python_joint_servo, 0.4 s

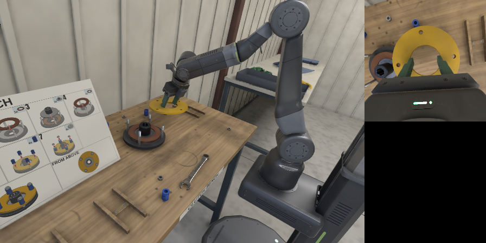R joints -19 29 90 -13 44 -144, 596 85 114, 33 -5 -94, -15 -99 0, 61. Torso joints 411. Base. Camera 71 816 536, 45 -75 -49, -81 -57 13
arm.servo_j([-0.340, 0.511, 1.564, -0.227, 0.773, -2.510])
arm.gripper.move(0.061)
torso.move(0.411)
base.move(0.000, 0.000, 0.000)

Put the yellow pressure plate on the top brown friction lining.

arm.servo_j([-0.471, 0.521, 1.538, -0.167, 0.723, -2.707])
arm.gripper.move(0.068)
